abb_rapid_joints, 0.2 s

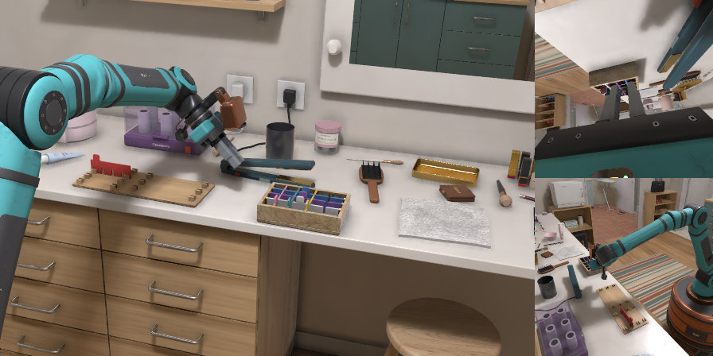R joints -13 26 80 -46 77 101, 923 42 102, 18 -68 -71, 97 25 0, 14. Camera -255 -737 690, 79 46 -41, 52 -85 3
MoveAbsJ [-13.2,26.1,80.2,-45.9,77.2,100.9], vmax, fine, tool0;
g_MoveTo 14.1;

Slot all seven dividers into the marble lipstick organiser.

MoveAbsJ [-18.5,26.3,79.8,-44.9,81.0,104.2], vmax, fine, tool0;
